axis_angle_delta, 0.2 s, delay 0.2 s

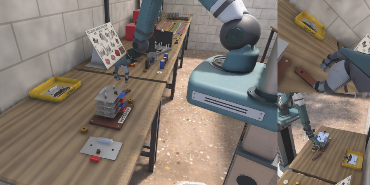R 570 -41 107, -1 -3 -100, 100 -6 -1, 38, tips 15 20 125, 23 74 125, 6 73 125. Base. Camera -23 687 552, 48 -73 -49, -83 -56 2

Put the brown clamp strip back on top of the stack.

position: 1.1 -5.9 -5.4; rotation: 0.03 -0.06 -1.00 6.7; gripper: 3.8; thumb: 0.0 -0.1 -0.1; index: 0.0 0.0 0.0; middle: 0.0 0.0 0.0
base: 0.0 0.0 0.0
